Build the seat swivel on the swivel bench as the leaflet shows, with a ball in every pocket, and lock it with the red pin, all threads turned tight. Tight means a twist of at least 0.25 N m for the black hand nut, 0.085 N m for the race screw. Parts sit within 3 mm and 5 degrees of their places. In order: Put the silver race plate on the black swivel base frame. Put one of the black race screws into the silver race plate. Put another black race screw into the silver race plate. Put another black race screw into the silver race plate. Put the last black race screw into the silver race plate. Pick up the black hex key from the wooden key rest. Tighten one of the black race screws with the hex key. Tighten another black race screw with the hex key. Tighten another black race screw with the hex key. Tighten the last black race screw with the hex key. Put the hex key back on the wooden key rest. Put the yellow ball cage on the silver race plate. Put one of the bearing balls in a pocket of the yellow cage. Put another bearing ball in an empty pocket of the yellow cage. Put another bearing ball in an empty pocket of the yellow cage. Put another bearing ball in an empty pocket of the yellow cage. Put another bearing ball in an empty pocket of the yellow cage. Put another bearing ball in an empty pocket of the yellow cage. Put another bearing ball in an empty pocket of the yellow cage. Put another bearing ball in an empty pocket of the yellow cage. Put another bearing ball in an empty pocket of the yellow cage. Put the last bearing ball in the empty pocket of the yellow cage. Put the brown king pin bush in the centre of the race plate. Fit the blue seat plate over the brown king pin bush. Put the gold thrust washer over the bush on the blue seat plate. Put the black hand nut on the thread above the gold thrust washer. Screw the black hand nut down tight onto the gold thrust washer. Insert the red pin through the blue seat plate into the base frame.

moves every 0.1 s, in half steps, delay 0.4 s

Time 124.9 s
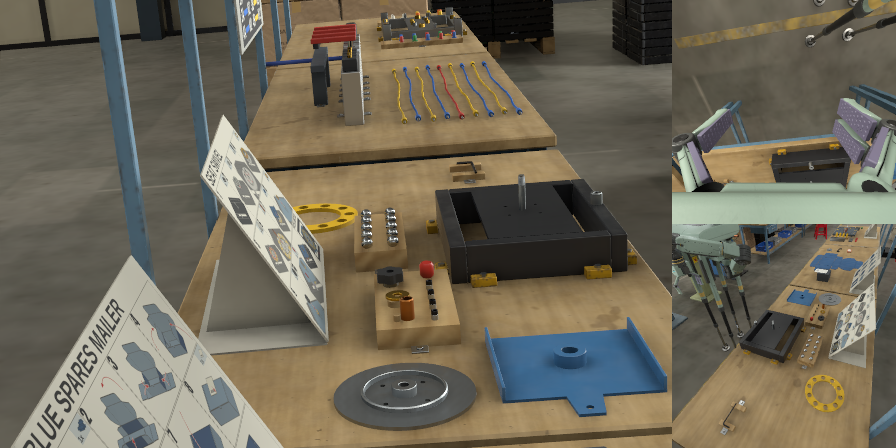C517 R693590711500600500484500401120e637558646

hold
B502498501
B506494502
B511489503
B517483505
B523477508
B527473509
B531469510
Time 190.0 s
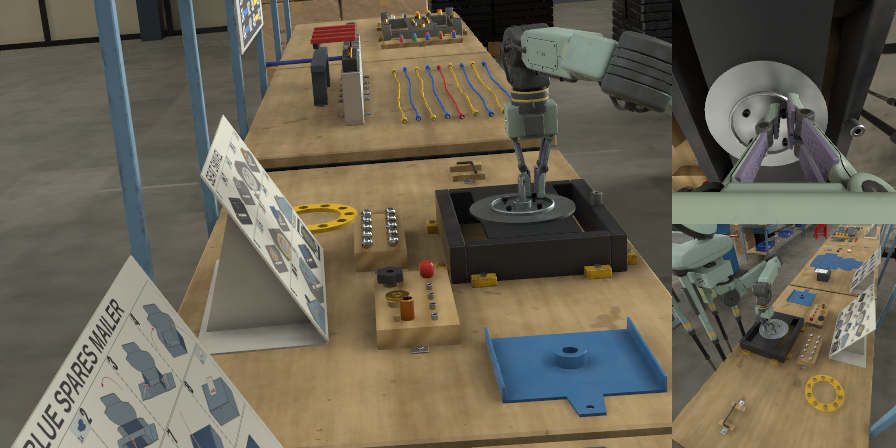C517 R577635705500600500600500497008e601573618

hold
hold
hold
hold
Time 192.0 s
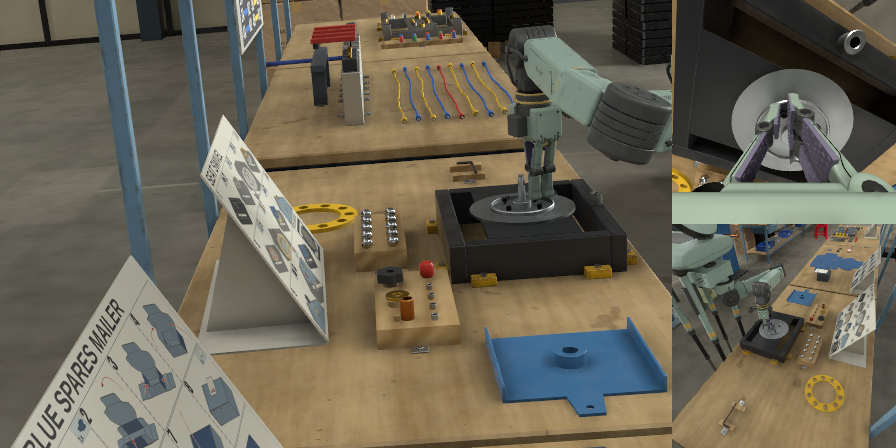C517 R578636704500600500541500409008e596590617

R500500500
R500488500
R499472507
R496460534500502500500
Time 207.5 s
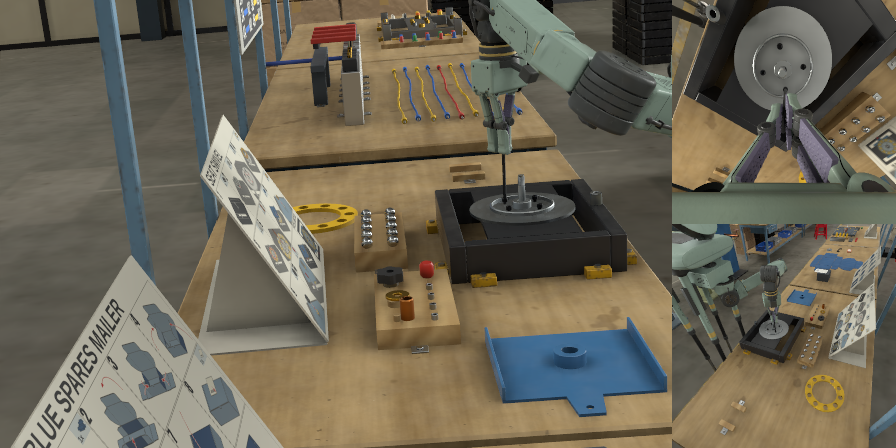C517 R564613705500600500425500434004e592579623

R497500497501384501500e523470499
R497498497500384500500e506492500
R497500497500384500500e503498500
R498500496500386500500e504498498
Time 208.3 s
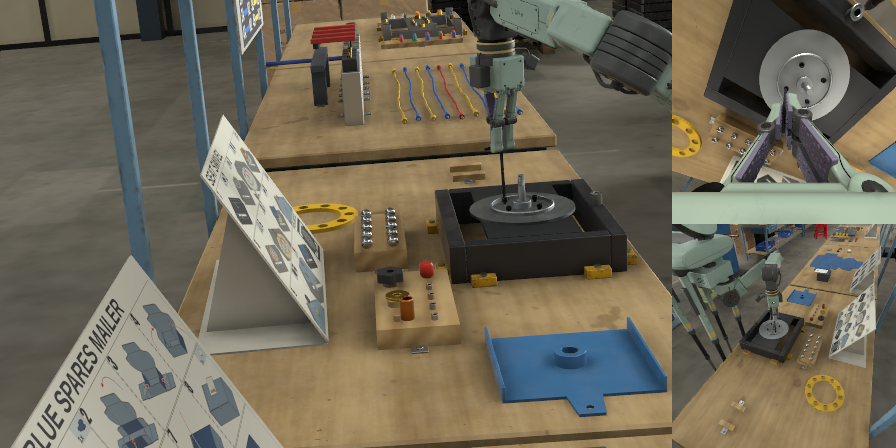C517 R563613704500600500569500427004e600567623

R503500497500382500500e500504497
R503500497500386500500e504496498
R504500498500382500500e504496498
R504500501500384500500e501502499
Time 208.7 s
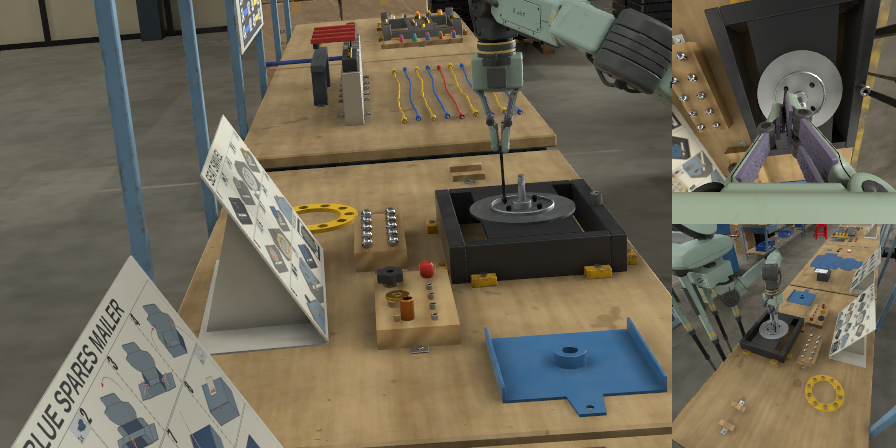C517 R563613703500600500599500517004e600567622

R504500501500382500500e500502500
R504500501500382500500e503496500
R503500503500384500500e501496501
R503500503500384500500e499500501
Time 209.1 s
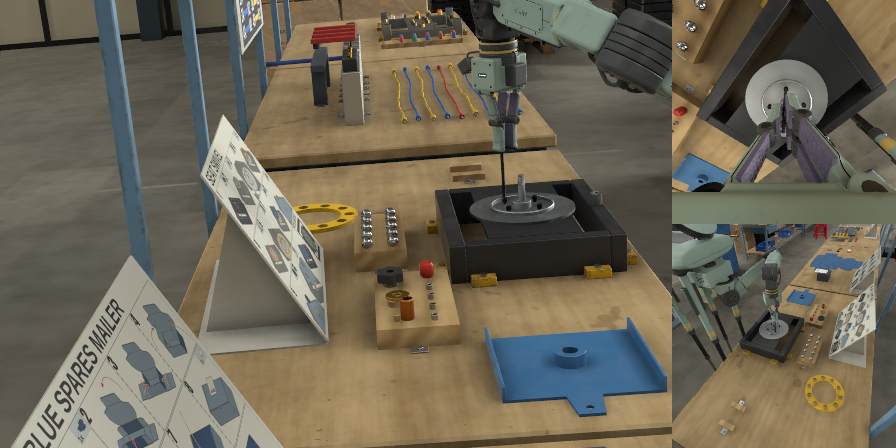C517 R564613703500600500550500586004e601567622

R500500503500382500500e497502500
R502500504500384500500e499498501
R502500504500382500500e496502502
R500500503500392500500e496502502
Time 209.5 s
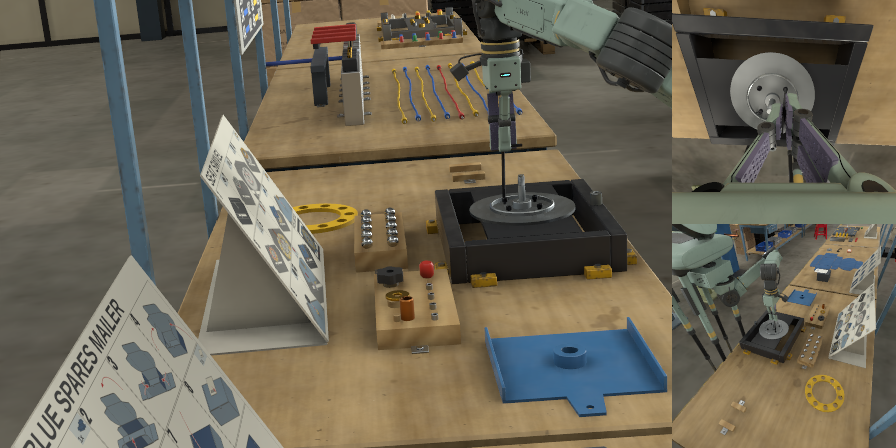C517 R565613703500600500475500597004e601566622

R499500501500432500500e493508499
Re490514499
R500502500
R500504500500500500500
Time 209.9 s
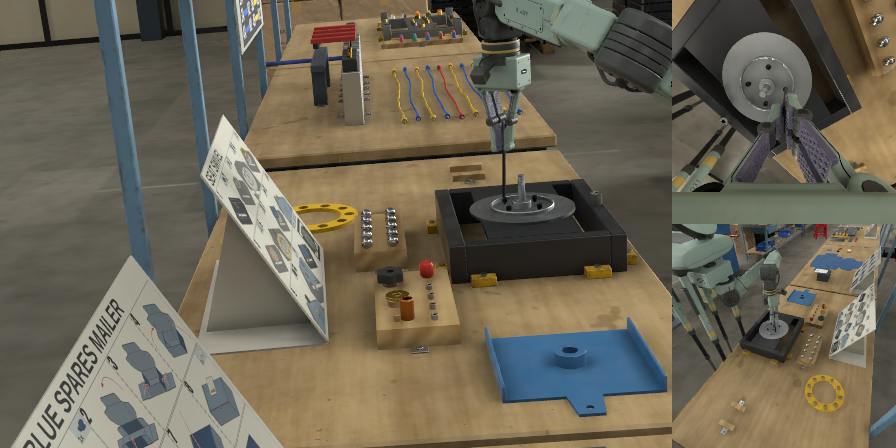C517 R565613704500600500411500546004e601567622

R500506500
R500508500
hold
hold
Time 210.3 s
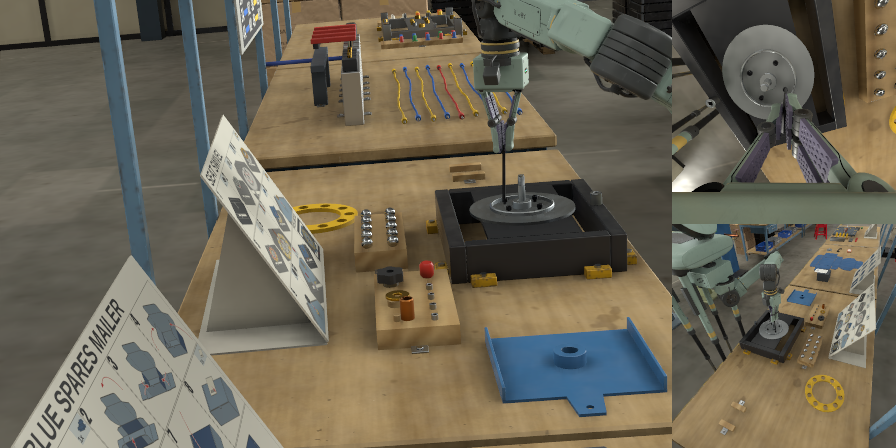C517 R565614704500600500406500535004e599568622

R500500500
R500496500
R500494503
R502496504
R503498505
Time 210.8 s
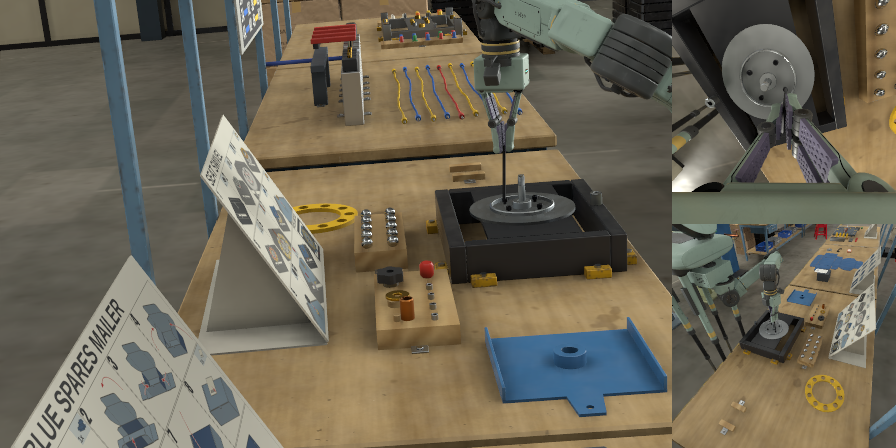C517 R565614704500600500406500535004e599568622

R503500508
R503500508
hold
R501500501
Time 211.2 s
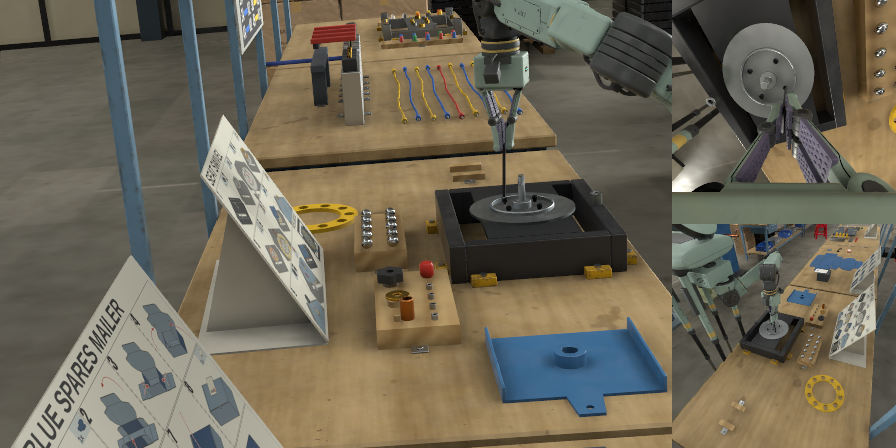C517 R565613705500600500406500535004e599568623

hold
hold
hold
hold
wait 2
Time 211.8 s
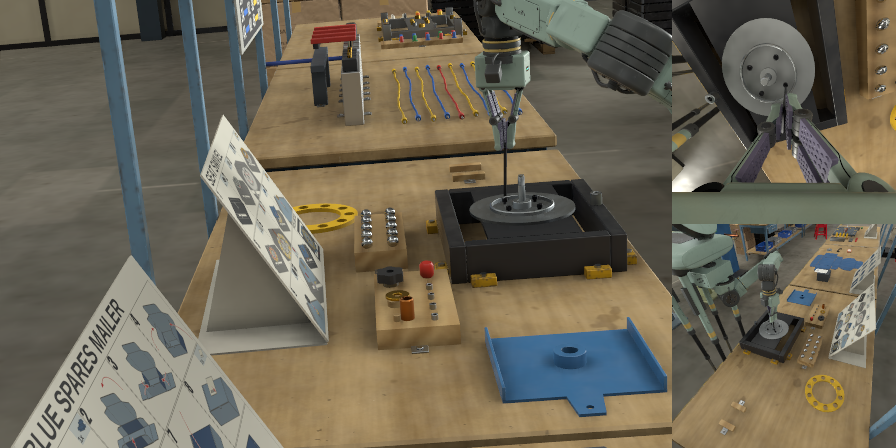C517 R566613706500600500406500535004e599567623

hold
hold
R495500493
R494502486
R497504489
R498504496
R500506500
R500508500
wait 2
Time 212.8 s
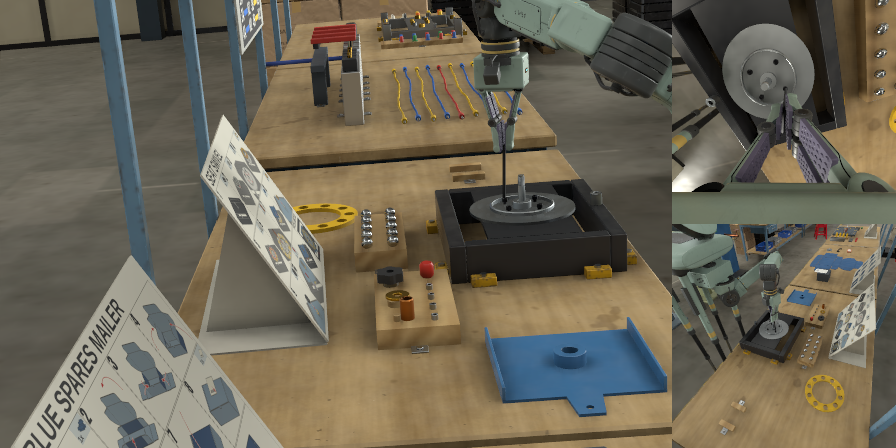C517 R565613704500600500406500535004e600568622

R500500500
R500494500
R500494503
R502496504e493504502
R502500507
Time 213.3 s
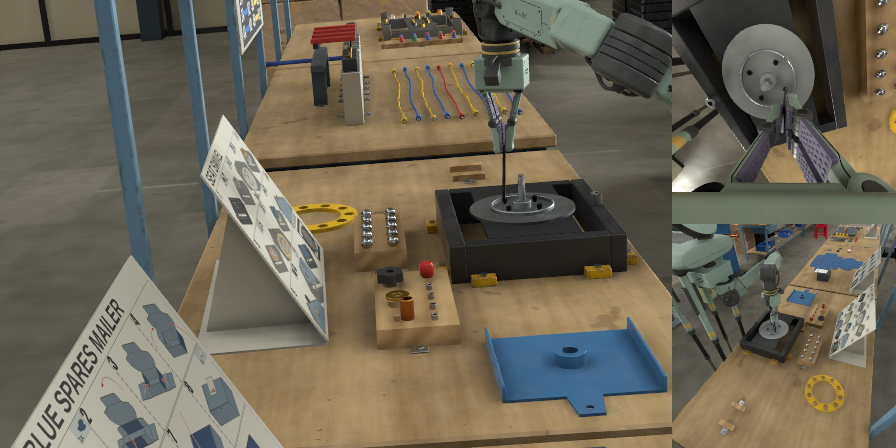C517 R565614704500600500406500535004e600568622

R503500508
R503500508
hold
R500500503
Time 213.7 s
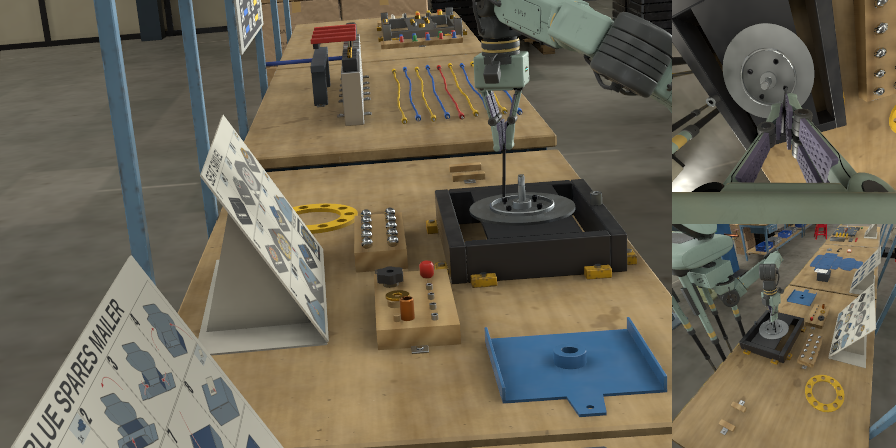C517 R565613705500600500406500535004e599568623

hold
hold
hold
hold
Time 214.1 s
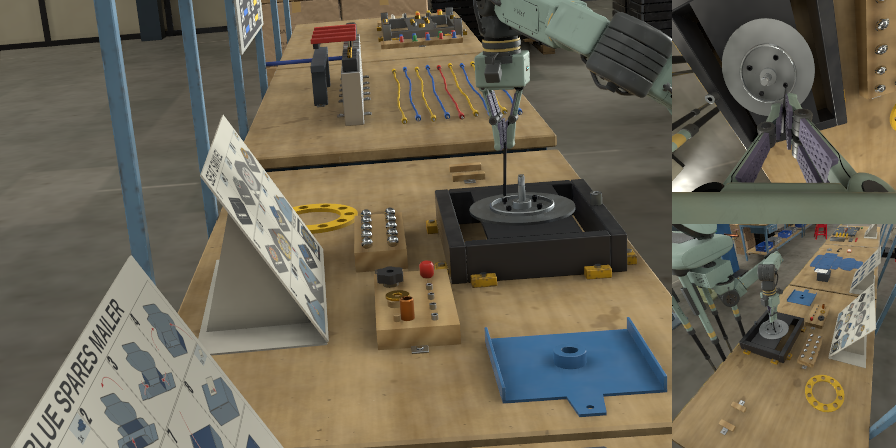C517 R566613706500600500406500535004e598568623

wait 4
R500502492
R498504485
hold
R498504496
hold
R500502500500504500500
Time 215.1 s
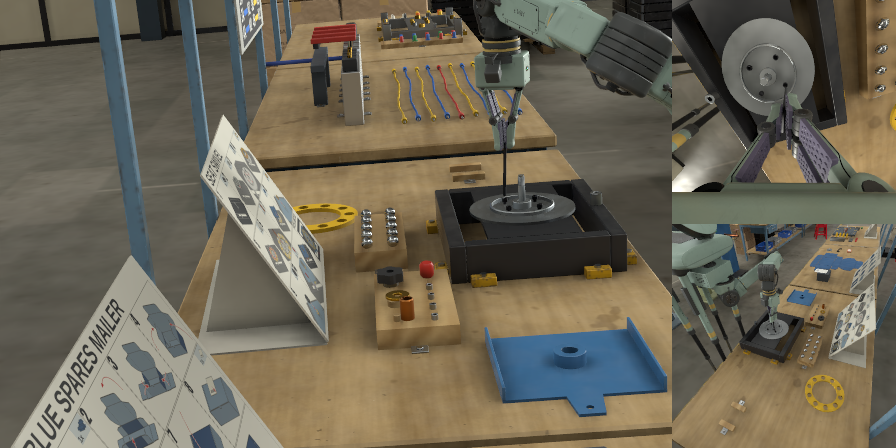C517 R565613705500600500406500535004e599568622

R501504499500526500500
R501504499500552500500
R500504497500564500500
R500504497500568500500
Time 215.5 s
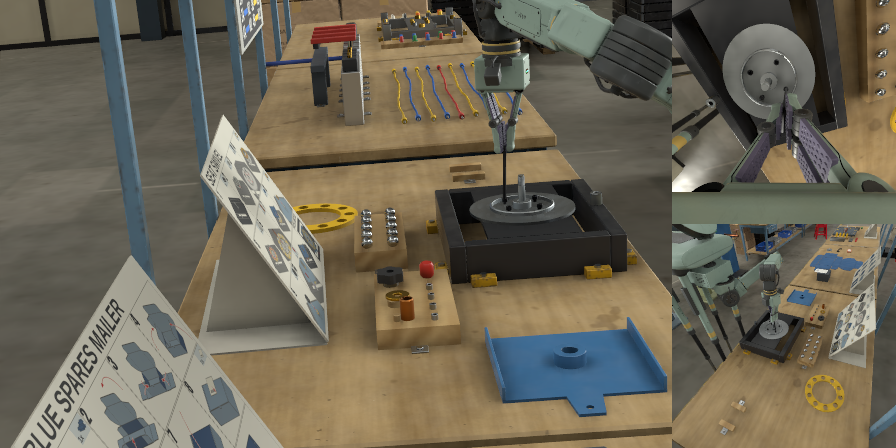C517 R565614704500600500407500536004e599569622

R500504497500568500500e496516496
R500504497500568500500
R498504496499566499500e499504499
R497504497499568499500e503498497
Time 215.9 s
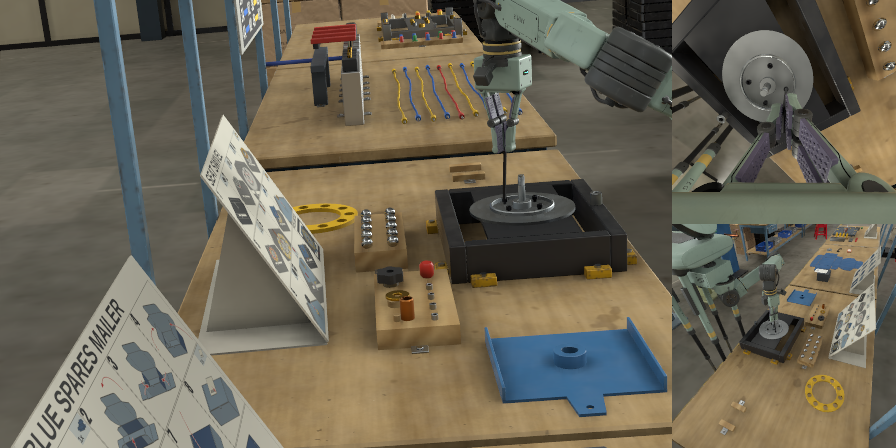C517 R565614704500600500426500568004e596575622

R497504497500568500500e507492498
R499506499500562500500e507494498
R499506499500538500500
hold
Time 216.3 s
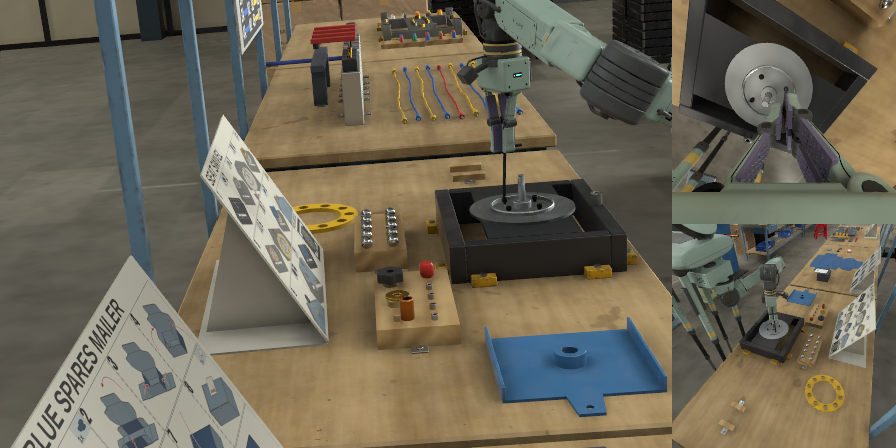C517 R565614703500600500468500595004e596576621

hold
R499500501
R499494501500496500500
R503494503500472500500
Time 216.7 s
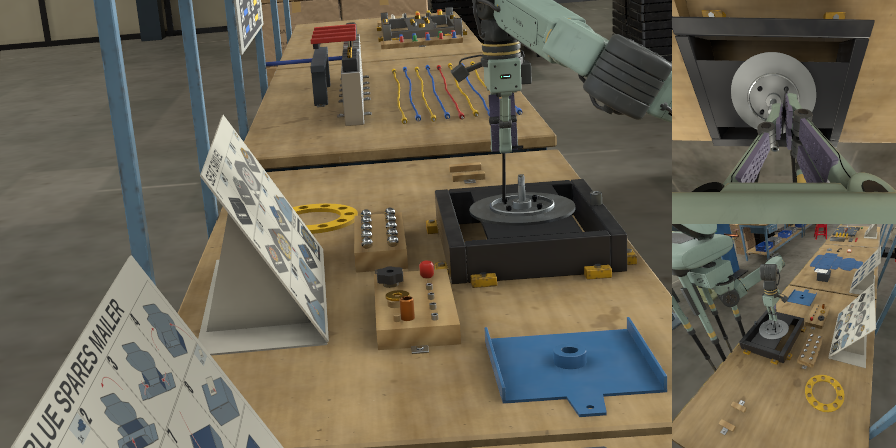C517 R565614703500600500503500600004e596575621

R504496504500446500500
R506498508500432500500
R505500510500430500500
R503500508500432500500e503488503
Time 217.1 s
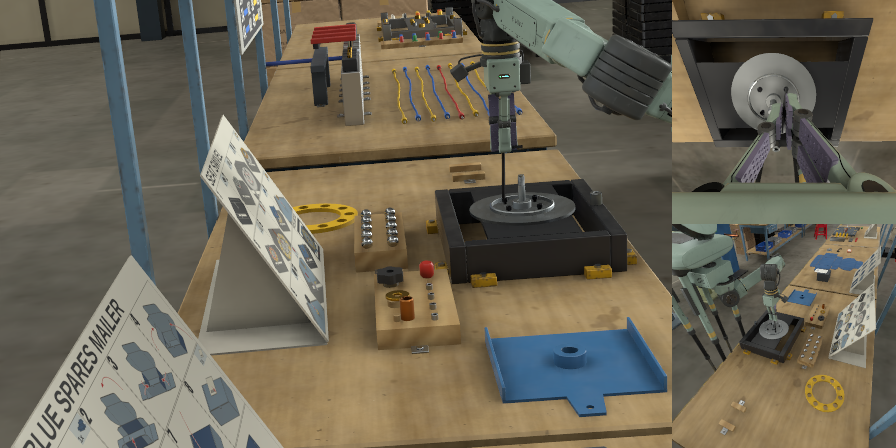C517 R565613703500600500500500600004e597573621

R505498507500430500500e496500502
R503500505500432500500e493506502
R502500504500436500500e501496501
R500500503500460500500
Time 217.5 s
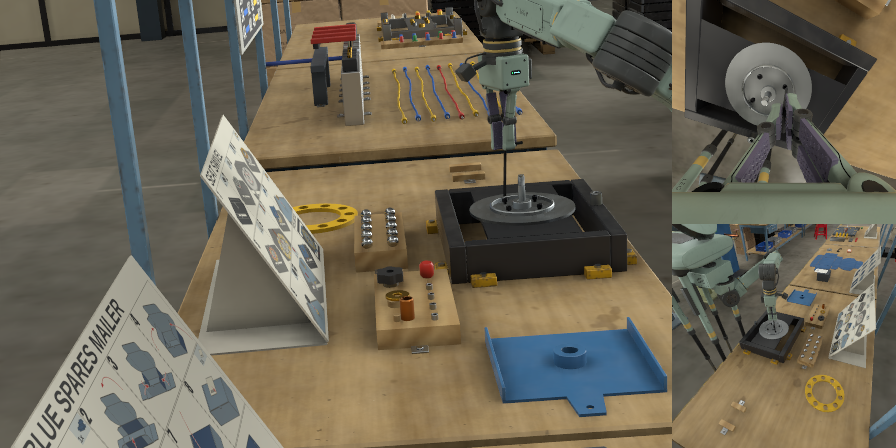C517 R566613705500600499446500584004e600566623

R500500500500486500500
hold
hold
hold
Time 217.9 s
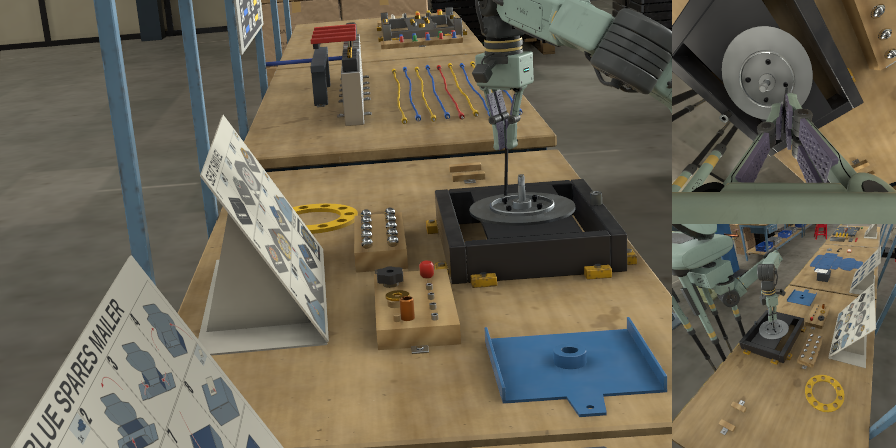C517 R566613706500600499416500554004e600565623

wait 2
R495502493
R492504488
R495504490
R498504496
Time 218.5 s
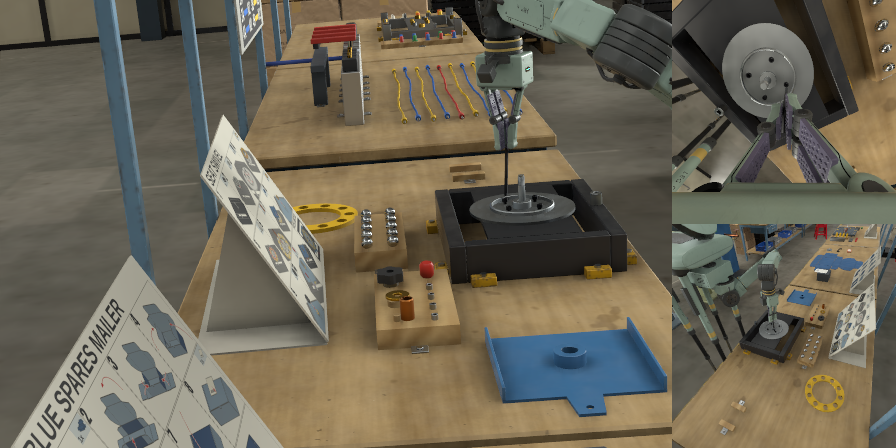C517 R566613706500600500416500553004e601565623

R500504500
R500504500500504500500
R500504500500528500500
R500504497500552500500
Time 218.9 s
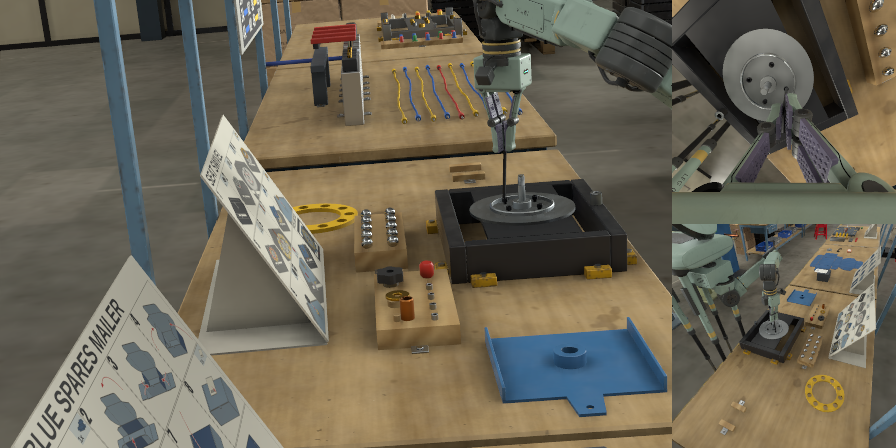C517 R565614704500600500416500554004e601566622

R500504497500564500500
R497504497500566500500e474546496
R497504497500566500500
R497506497500568500500e496512499
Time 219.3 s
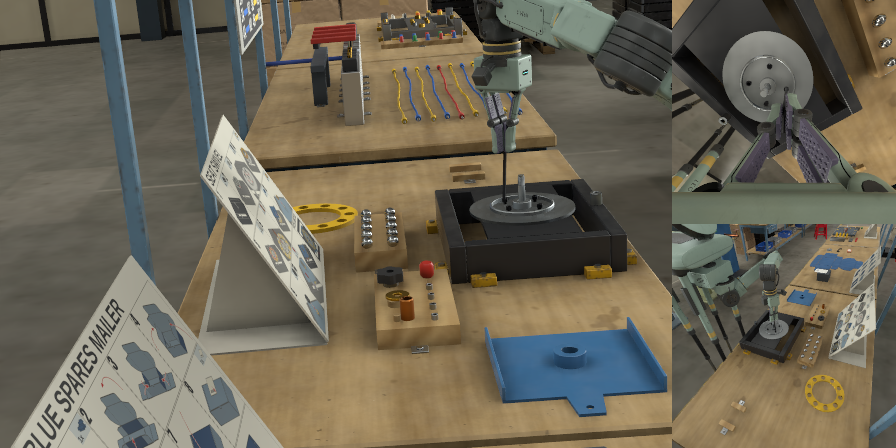C517 R565614704500600500428500569004e600569622

R497506497500568500500
R497506497500568500500e501502499
R497506497500568500500e503500497
R497506497500562500500
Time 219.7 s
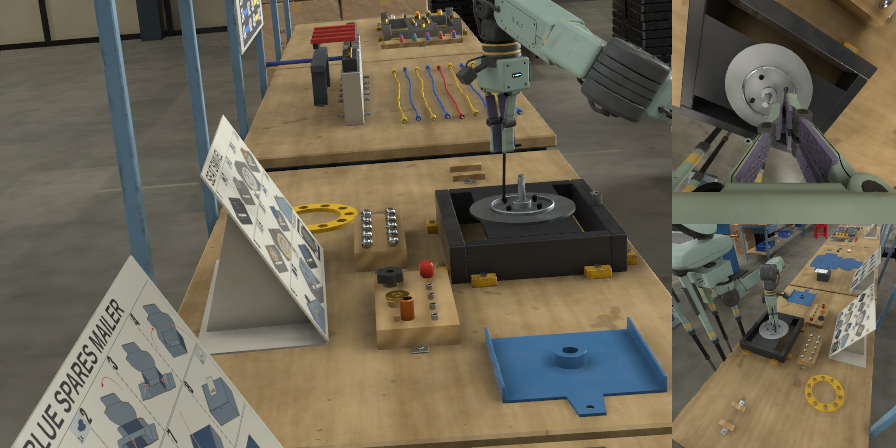C517 R565614703500600500475500597004e596575621

R499506499500538500500
R497506500500516500500
hold
hold
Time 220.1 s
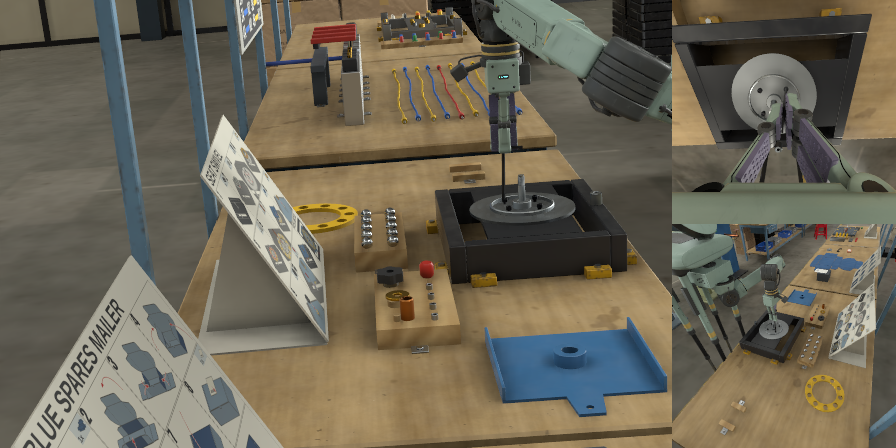C517 R565614702500600500517500599004e596577621

R500500500
R500494500500494500500
R503492503500470500500
R504496504500446500500
R507500507500434500500
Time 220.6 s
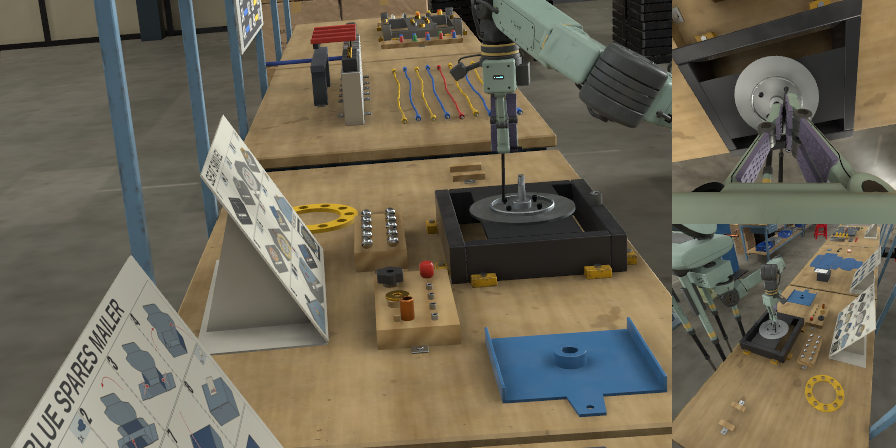C517 R564614702500600500524500597004e595578621

R509500508500430500500
R507498507500432500500e520464505
R506500505500430500500e506488503
R504500504500430500500e500496503
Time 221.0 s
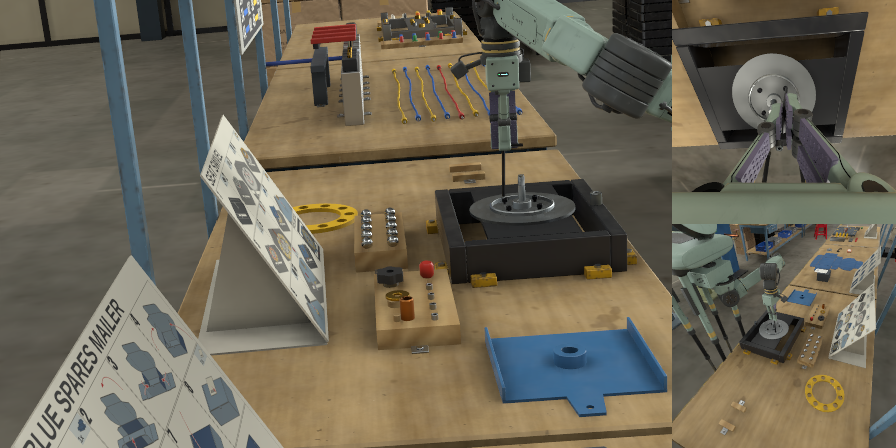C517 R565613703500600500496500600004e598571622

R502500504500436500500e493506502
R500500503500460500500e491512498
hold
R500500500500498500500
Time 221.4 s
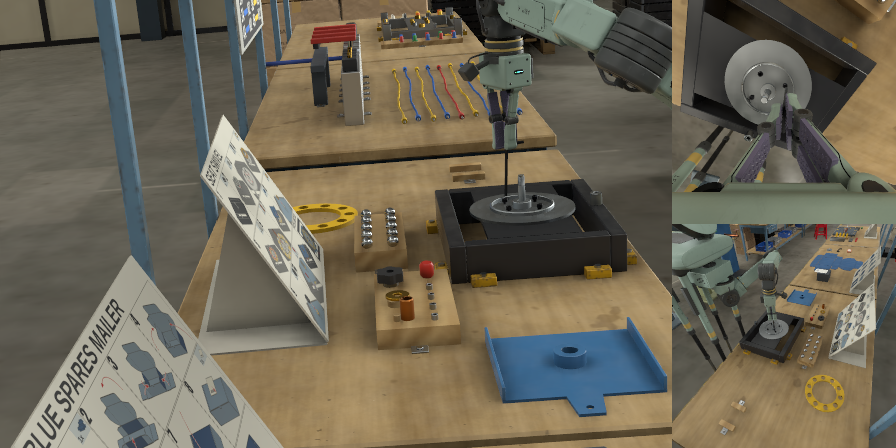C517 R567613705500600500447500585004e601567622

hold
hold
hold
hold
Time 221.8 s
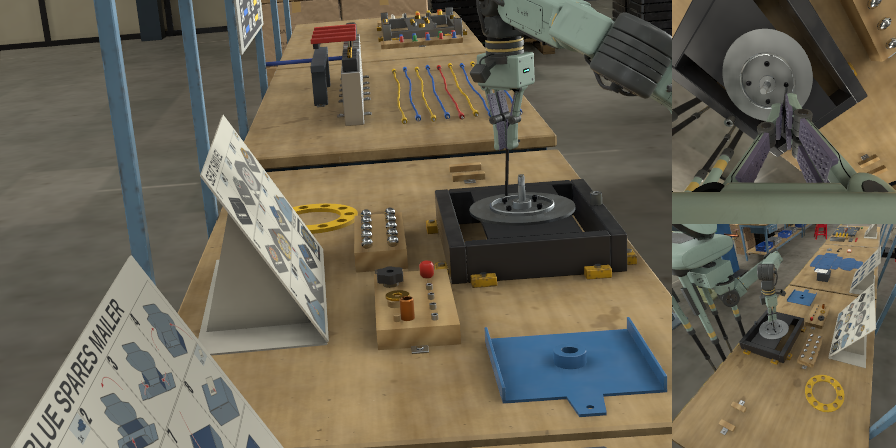C517 R567613705500600500428500569004e599568622

R495502493
R491504489
R491504492
R497504497
R500504500
R500504500500504500500
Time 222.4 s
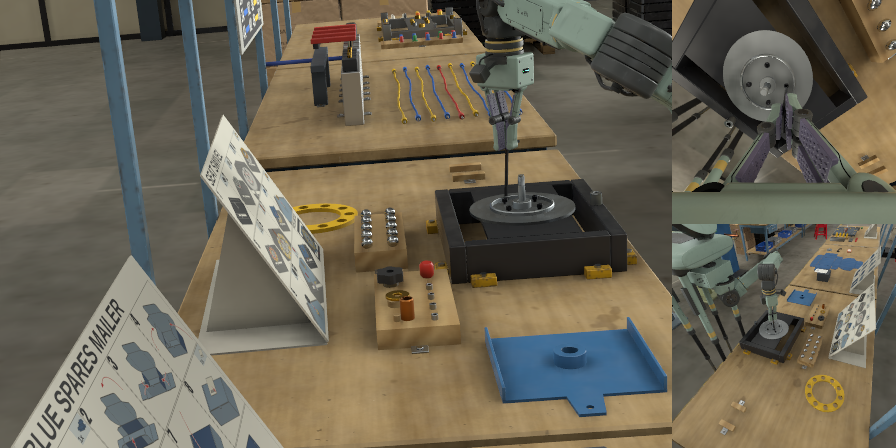C517 R566613704500600500428500569004e600568622

R500504500500528500500
R499504499500552500500
R499504499500564500500
R497506497500566500500
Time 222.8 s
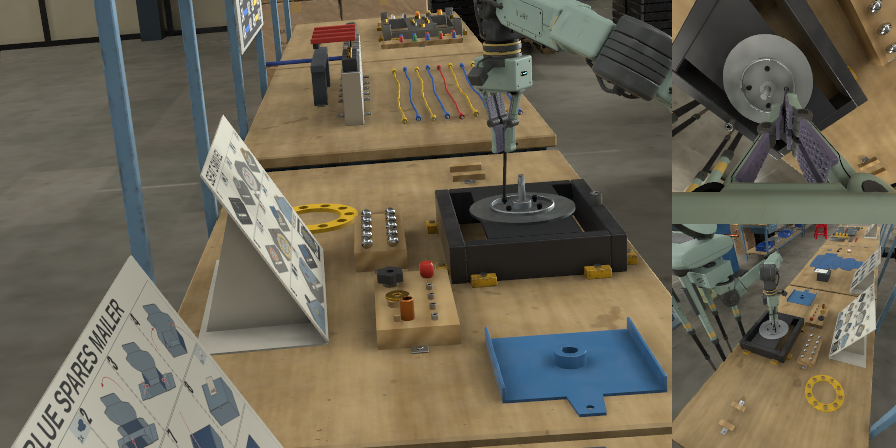C517 R565614703500600500429500570004e600569622

R497506497500568500500e494516497
R497506497500568500500
R497506497500566500500e500506497
R496506499500568500500e501500499
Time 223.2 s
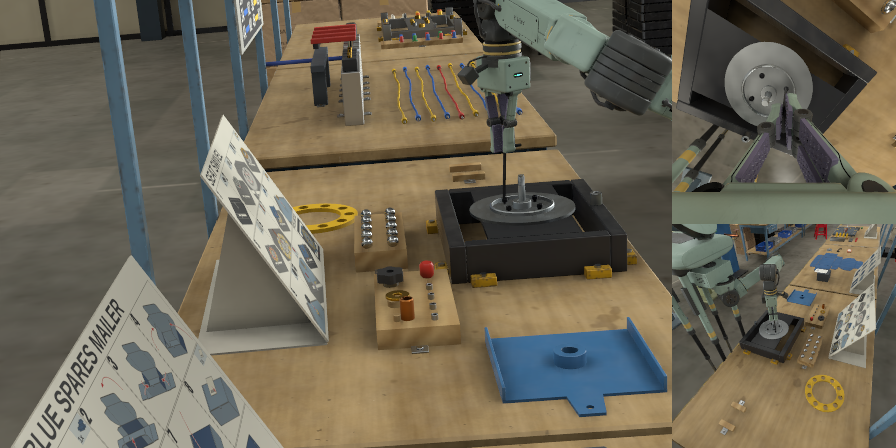C517 R565614703500600500471500596004e596575621

R496506499500566500500e506492500
R497506500500562500500e507492498
R497506500500540500500
R500506500500516500500
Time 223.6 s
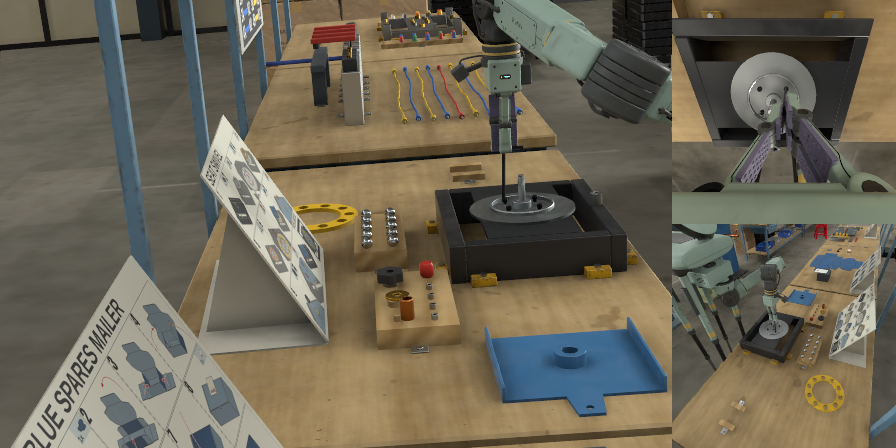C517 R565614703500600500520500598004e596576621

hold
R500506500
hold
hold
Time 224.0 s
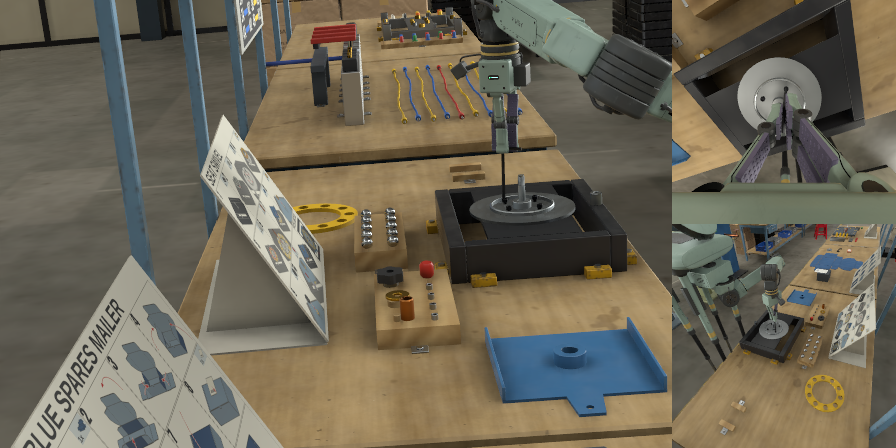C517 R564614702500600500543500590004e596575621

R500500500
R500494500500492500500
R500492503500454500500
R503494505500412500500
R503498508500394500500e523454507
R503500511500390500500e500488506
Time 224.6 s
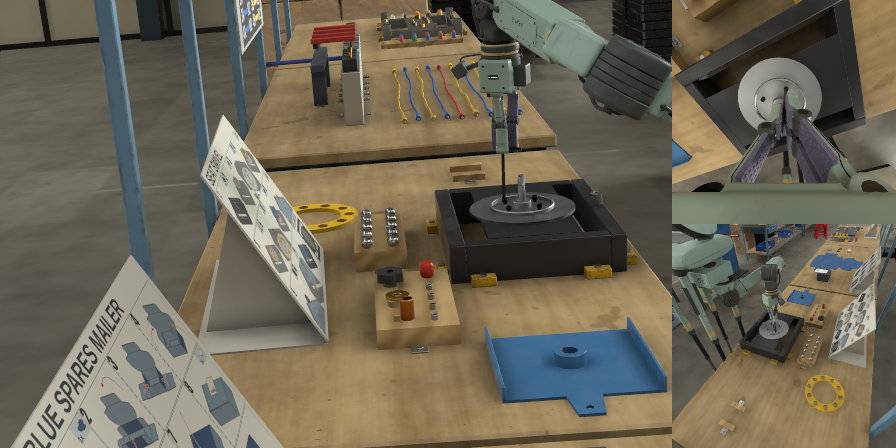C517 R564613702500600500541500591004e597574621

R501500511500390500500e490502505
R499500510500390500500e493500505
R500500508500390500500e493500505
R502500507500386500500e504486504
